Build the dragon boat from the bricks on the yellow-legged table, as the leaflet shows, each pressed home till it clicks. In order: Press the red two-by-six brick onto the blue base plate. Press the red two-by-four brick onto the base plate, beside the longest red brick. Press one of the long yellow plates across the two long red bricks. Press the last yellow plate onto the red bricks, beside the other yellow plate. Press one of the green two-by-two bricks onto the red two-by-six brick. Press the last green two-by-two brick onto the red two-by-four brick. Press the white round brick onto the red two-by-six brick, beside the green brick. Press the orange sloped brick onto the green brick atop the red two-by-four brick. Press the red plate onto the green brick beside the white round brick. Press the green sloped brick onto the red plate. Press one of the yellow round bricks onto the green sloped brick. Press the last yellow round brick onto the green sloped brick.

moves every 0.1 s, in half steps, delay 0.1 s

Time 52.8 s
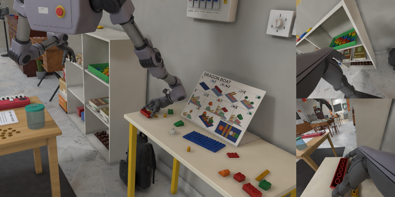C521 R507665619439571465457507590068t518489623i525601626m505544572r489540564l473538558e505575578 L368615705500600500461500408096t515512623i526395624m505394625r484394622l460398603e331585609

R500496496t500499499i500501500
R500484496t500500499
R498472496t500501498
R498470498t499499500i500503499m500500501r500500501
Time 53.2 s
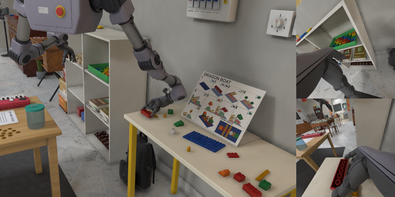C521 R507663619439571465457507590069t517487622i525600626m505544572r489540564l473538558e503578572 L368615705500600500461500408096t515512623i526395624m505394625r484394622l460398603e331585609

R500476500t498500501i500503499l500500501
R500486500t498500502i500503499m500500502r500500502
R500496500l500500501
Ri500503499l500500501
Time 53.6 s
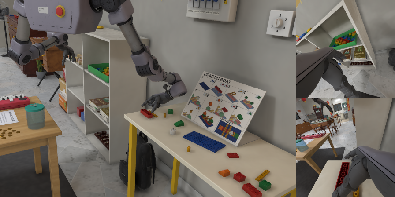C521 R507658618439571465457507590071t516487622i526602626m505544573r489540565l473538558e502582565 L368614705500600500461500408096t515512623i526395624m505394625r484394622l460398603e331585609

hold
hold
hold
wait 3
R500514496500498498500t500507502i500498501
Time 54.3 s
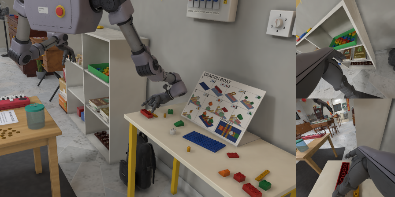C521 R507658618439571465457507590071t515487623i526603625m505544574r489540566l473538559e502582565 L368615705500600500461500408096t515512623i526395624m505394625r484394622l460398603e331585609

R500530492498496498500t500510501i500495500
R500534494
R502532500t500505500i500496500
R500524498t498504501
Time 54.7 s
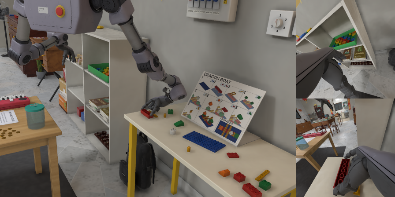C521 R507664617439571463456508589063t517494624i525600625m505544574r489540566l473538559e503579571 L368615705500600500461500408096t515512623i526395624m505394625r484394622l460398603e331585609

Rt498510502i499489503m500500498r500500498l500500499e508478534
Rt498513503i499488503m500500497r500500497l500500497
Rt500516502i499485502m500500497
Rt500517502i499484502m500500497r500500497
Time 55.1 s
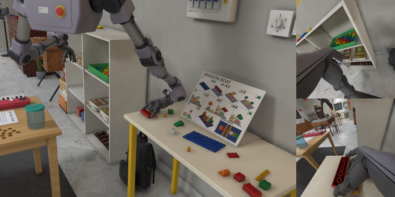C521 R507665617439571464456508589064t515493624i525601625m505544572r489540564l473538557e505573580 L368615705500600500461500408096t515512623i526395624m505394625r484394622l460398603e331584609

Rt500518502i499484502m500500497r500500497l500500498
Rt500519502i499483503m500500497l500500498
Rt500509502i499491502m500500499r500500499l500500499
Rt500499500i500499500m500500502r500500502l500500501e495512486
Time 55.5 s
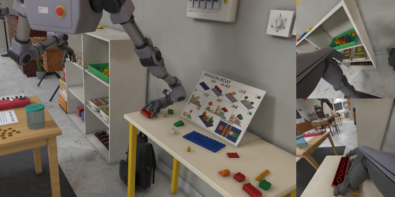C521 R507665617440571463456508589063t515494624i525600625m505544568r489540560l473538555e505573580 L368615705500600500461500408096t515512623i526395624m505394625r484394622l460398603e331585609

Ri500499500
R498502496i500501500
Rt500501500
R498496498t500500501i500501500
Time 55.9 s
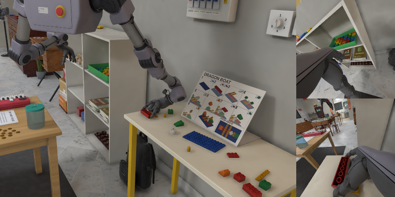C521 R507666617440571463456508589067t516491624i526602625m505544570r489540562l473538556e505575578 L368615705500600500461500408096t515512623i526395624m505394625r484394622l460398603e331585609

R500488498t500496499i500503500
R500476498t500495499i501504499m500500502r500500502l500500502
R500466500t500497499i500502500m500500503r500500503
R498464500m500500503l500500503
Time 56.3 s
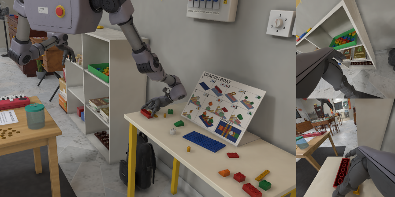C521 R507662617440571463455509589073t515487623i526606624m505544571r489540564l473538557e503579570 L368615705500600500461500408096t515512623i526395624m505394625r484394622l460398603e331585609

R498476498
R500488498i500499500m500500501r500500501
R500496500
hold
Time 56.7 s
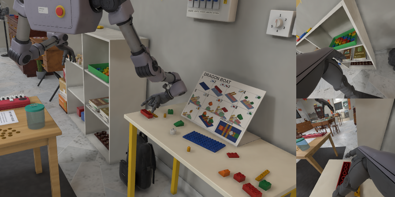C521 R507657617440571463456509589072t515487623i526605624m505544574r489540566l473538559e501583563 L368615705500600500461500408096t515512623i526395624m505394625r484394622l460398603e331585609

hold
hold
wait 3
R502516502502500500500t500507502i500495502
R502530504502502502500t500511502i499490502
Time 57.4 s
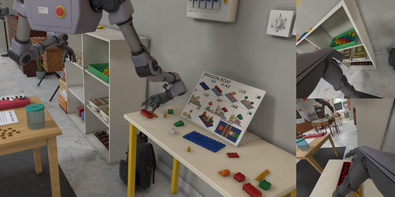C521 R507658617440571463456508589072t515487623i526605624m505544574r489540566l473538559e501582563 L368615705500600500461500408096t515512623i526395624m505394625r484394622l460398603e331585609

R502536506i499491501
R502534504t500507500
R500522500t498503501i500499501
R496512498t497511502i500492502m500500499r500500499l500500499
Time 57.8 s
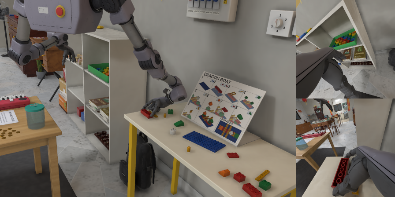C521 R507665618438570464456507590063t517494624i525600625m505544574r489540566l473538559e505576575 L368615705500600500461500408096t515512623i526395624m505394625r484394622l460398603e331585609

Rt498512502i499487503m500500497r500500497l500500497
Rt500514502i499486502
Rt500515502i499486502m500500497r500500497
Rt500516502i499485502m500500497r500500497l500500498
Rt500513502i499489502m500500498r500500498
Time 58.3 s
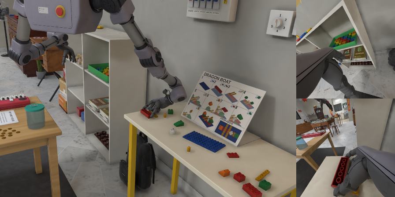C521 R507665618439571465456507590063t515494624i525600625m505544570r489540563l473538557e505574579 L368615705500600500461500408096t515512623i526395624m505394625r484394622l460398603e331585609

R498502496t500504501i500496501m500500501r500500501l500500499
R498500496t500499500i500501500l500500501
hold
R498500498t500499500i500501500
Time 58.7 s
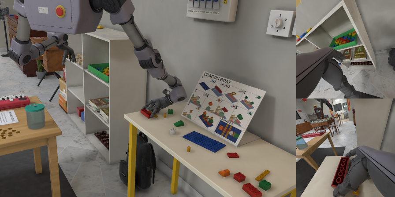C521 R507665618439571465456507590066t515492624i526601625m505544571r489540563l473538556e505576577 L368615705500600500461500408096t515512623i526395624m505394625r484394622l460398603e331585609

R500498500
R500494500t500498500i500502500
R500482500t500495499i500504499m500500501r500500501l500500501
R500470500t500496499i500502499m500500502r500500502l500500502
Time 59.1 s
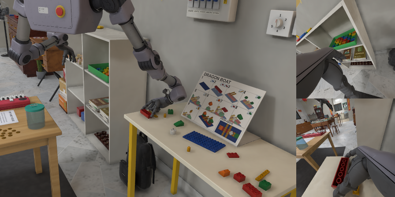C521 R507664618439571464456507590069t515490623i526604625m505544571r489540563l473538556e504577575 L368615705500600500461500408096t515512623i526395624m505394625r484394622l460398603e331585609

R498466498t500499500i500501500m500500503r500500502l500500502
R500470498500500500500r500500502l500500502
R500482500
R500494500
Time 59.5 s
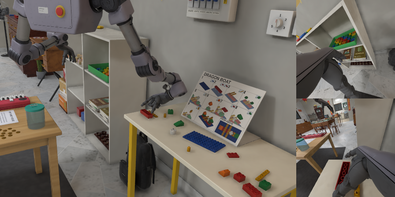C521 R507658617439571464456508590072t515488623i526606624m505544574r489540565l473538559e502582564 L368615705500600500461500408096t515512623i526395624m505394625r484394622l460398603e331585609

Ri500499500
hold
hold
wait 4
R502514500t500507501i499493501
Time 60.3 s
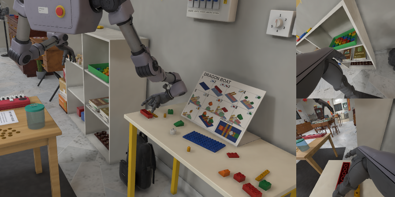C521 R507657617439571464456507590071t515488623i526605624m505544574r489540566l473538559e502582563 L368615705500600500461500408096t515512623i526395624m505394625r484394622l460398603e331585609

R502528500500498500500t500509501i499491501
R500536502t500509501i499492501
R500536502t500506500i500494500
R502526498t499501500i499493500e518460567
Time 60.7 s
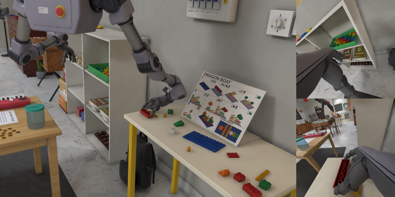C521 R507663618439570464455507589062t517494624i525599625m505544574r489540566l473538559e503579570 L368615705500600500461500408096t515512623i526395624m505394625r484394622l460398603e331585609

R498516496500500498500t496508501i499490502e515464553
Rt497513502i499485503m500500497r500500498l500500498e508478532
Rt499515502i499485503r500500497
Rt500516502i499484502m500500497l500500497
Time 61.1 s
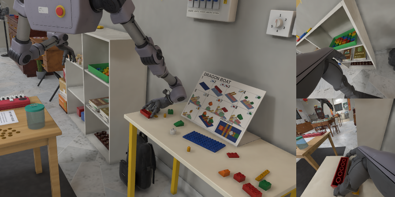C521 R507665618439571464456507589063t515494624i525599625m505544572r489540565l473538558e506572582 L368615705500600500461500408096t515512623i526395624m505394625r484394622l460398603e331585609

R498504496t500517502i499482502m500500497r500500497
Rt500518502i499481502m500500497r500500497l500500498
Rt500519502i498480502m500500497l500500498
Rt500514502i499485502
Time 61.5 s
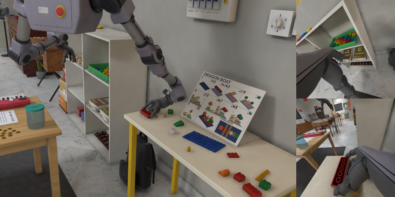C521 R507665618439571464456507589062t515494624i525599625m505544569r489540561l473538556e506571582 L368615705500600500461500408096t515512623i526395624m505394625r484394622l460398603e331585609

Rt500505501i500495501m500500501r500500501l500500501e491518481
Rt500499500i500501500e486528465
R498502496
hold
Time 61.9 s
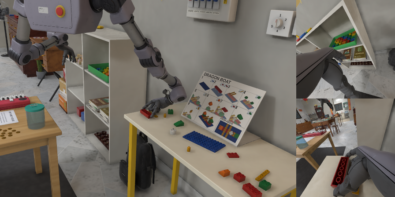C521 R507665617440571464455507589065t516492624i526601624m505544569r489540561l473538556e505574579 L368615705500600500461500408096t515512623i526395624m505394625r484394622l460398603e331585609

R500498500t500499500i500500501
R500494500t500498500i500502500
R500482498t500495499i501505499m500500502r500500502l500500501
R500470498t500495499m500500503r500500503l500500502
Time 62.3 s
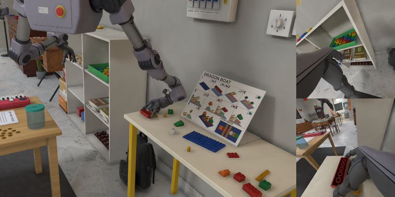C521 R507664617440571464455508589068t515490623i526603625m505544569r489540561l473538556e504577575 L368614705500600500461500408096t515512623i526395624m505394625r484394622l460398603e331585609

R498466498t500498500i500502500m500500504r500500503l500500503
R500468500r500500503
R500480500i500498501m500500502
hold
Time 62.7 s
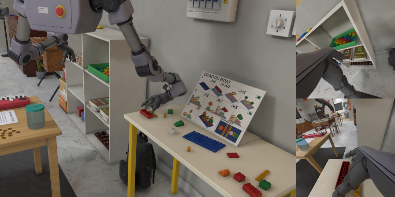C521 R507658617440571464455508589073t515487623i526606624m505544573r489540565l473538559e502582564 L368615705500600500461500408096t515512623i526395624m505394625r484394622l460398603e331585609

hold
hold
R496508502507498488500
R490514501515498477500
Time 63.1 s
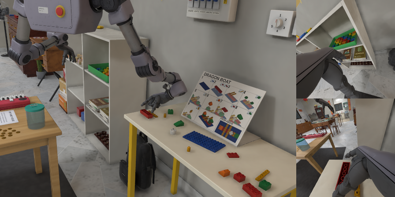C521 R507658617440572464456508589072t515487623i526605625m505544574r489540566l473538559e502582563 L368615705500600500461500408096t515512623i526395624m505394625r484394622l460398603e331585609

R488520499515498481500
R496524498509500487500
R502526502
R500526500
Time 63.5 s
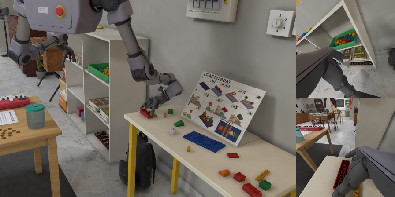C521 R506663617451582470455506589072t515487623i526605625m505544574r489540566l473538559e497586556 L368615705500600500461500408096t515512623i526395624m505394625r484394622l460398603e331585609

R498522500
R500512500
R502506502
R500502500t499502500
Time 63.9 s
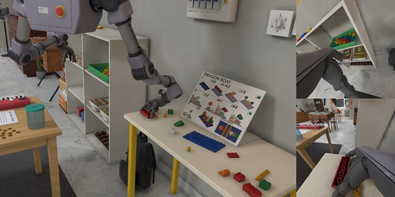C521 R505666617451582470456506589073t516486623i526605624m505544574r489540566l473538559e497585559 L368615705500600500461500408096t515512623i526395624m505394625r484394622l460398603e331585609

Rt499502501
hold
Rt499502501
Rt500510503i500497501
R500502500t500516504i500491503m500500499r500500499l500500499
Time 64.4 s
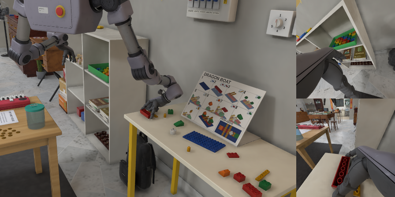C521 R505666617451582470456506589073t515486622i526606624m505544574r489540566l473538559e497585559 L368615705500600500461500408096t515512623i526395624m505394625r484394622l460398603e331585609

Rt500517504i499489503m500500497r500500497l500500497
Rt499514503i499488503
Rt499514503m500500497r500500497
Rt499515503i499488503m500500497r500500497l500500498
Rt499517503i499488503m500500497l500500498
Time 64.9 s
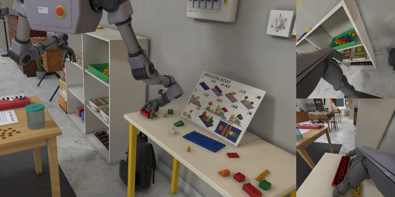C521 R506666617451582470456506589068t516490624i526603625m505544571r489540563l473538556e497585559 L368615705500600500461500408096t515512623i526395624m505394625r484394622l460398603e331585609

Rt499518503i499486503m500500497r500500497l500500498
Rt499519503i499484504m500500497r500501497l500501498
R498500500502498498500
R498488498507496490500i499484504m500500497r500501498l500501498
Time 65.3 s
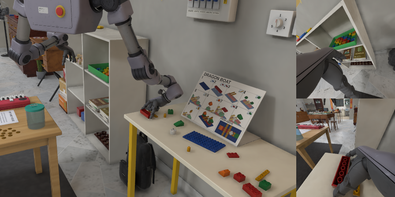C521 R506666617451582470455506589068t515491624i526604625m505544566r488541559l473538554e497585559 L368615705500600500461500408096t515512623i526395624m505394625r484394622l460398603e331585609

R496478494515494477500
R491476489522490465500t502518503i499485503m500501498r500501498l500501498
R489478485529488456500
R489484483533488452500i499485503m500501499r500501499l500501499
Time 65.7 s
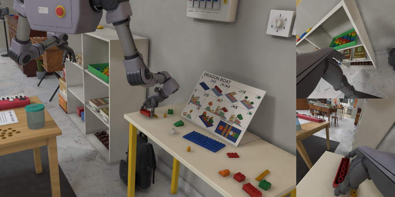C521 R505662617470593480451503587063t514495625i525600626m505544564r488542557l472539552e492589547 L368615705500600500461500408096t515512623i526395624m505394625r484394622l460398603e331585609

R489490483535486452500
R489496483537486452500t501513501i500493501
R489498483539486451500t501512501i500494501
R491502481537488454500
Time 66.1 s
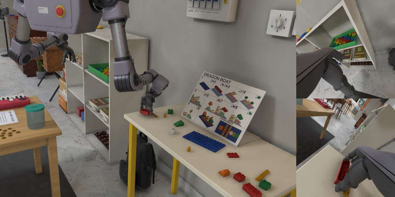C521 R505660614505600505444499583050t515502626i524590628m505545563r488543556l472540551e480591529 L368615705500600500461500408096t515512623i526395624m505394625r484394622l460398603e331585609

R493504480539486453500t501510500i500495500
R493508482543486453500
R493512482543486455500
R493514482543488457500t500507500i500497500
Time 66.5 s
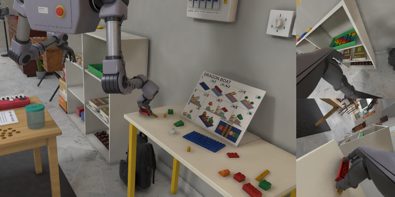C521 R504660612534587536435495576043t515507626i524587629m505545563r488543556l472540551e469588515 L368615705500600500461500408096t515512623i526395624m505394625r484394622l460398603e331585609

R495516484542488459500i500497500
R497522486534490466500t500508500
R499526488527492476500
R504518494515496485500i500498500
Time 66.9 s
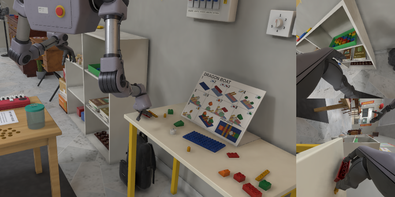C521 R503662609550563560427492568041t515509626i524585629m505545563r488543556l472540551e468585506 L368615705500600500461500408096t515512623i526395624m505394625r484394622l460398603e331585609

Ri500500499
Rt500502499i500501498
Rt500490498i502522496m500498511r500497510l501498509
Rt500493498i502519496
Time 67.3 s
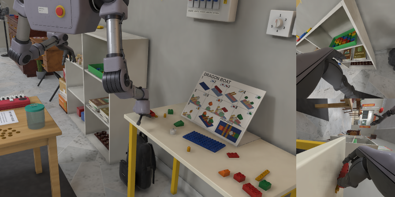C521 R503664609552558563426493567032t515516626i523580629m505545563r488542556l472540551e471584505 L368615705500600500461500408096t515512623i526395624m505394625r484394622l460398603e331585609

Rt500498499i501511497
Rt500506500m500501503l500500502
Rt500507500i500496500
Ri500495500
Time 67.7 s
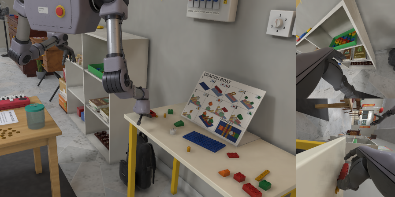C521 R503664609552558563426493567041t515513624i525595626m505543574r489540566l473538560e471584506 L368615705500600500461500408096t515512623i526395624m505394625r484394622l460398603e331585609

Ri500495500
Ri500495500
Ri500495500
Ri500495500
Ri500495500
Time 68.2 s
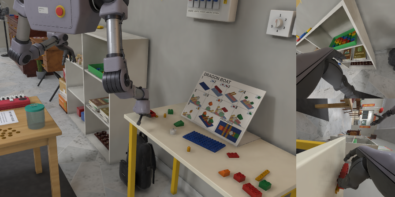C521 R503664609552558563426493567035t515516624i524588626m505544574r489540566l473538560e471584506 L368615705500600500461500408096t515512623i526395624m505394625r484394622l460398603e331585609

Rt500501500i500495500
Ri500495500
Rt500502500i500495500
Rt500502500i500495500
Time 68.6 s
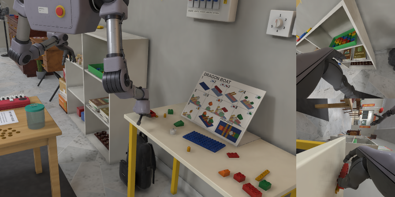C521 R503664609552558563426493567031t515517624i524582626m505544574r489540566l473538560e471584506 L368615705500600500461500408096t515512623i526395624m505394625r484394622l460398603e331585609

Rt500503500i500495500
Ri500495500
Rt500503500i500495500
Rt500503500i500495500
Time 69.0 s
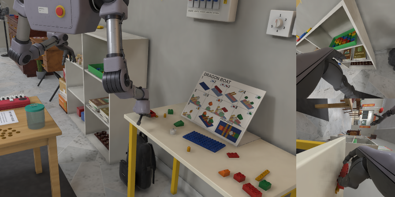C521 R503664609552558563426493567025t515519624i523576626m505544574r489540566l473538560e471584506 L368615705500600500461500408096t515512623i526395624m505394625r484394622l460398603e331585609

Rt500503500i500495500
Rt500503500i500495500
Rt500503500i500495500
Rt499504500i499495500
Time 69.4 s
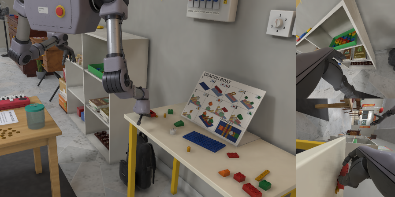C521 R503664609552558563426493567019t516523624i522569626m505544574r489540566l473538560e471584506 L368615705500600500461500408096t515512623i526395624m505394625r484394622l460398603e331585609

Ri499495500
Rt500504500i500495500
Rt500504500i499495500
Rt500504500i499495500
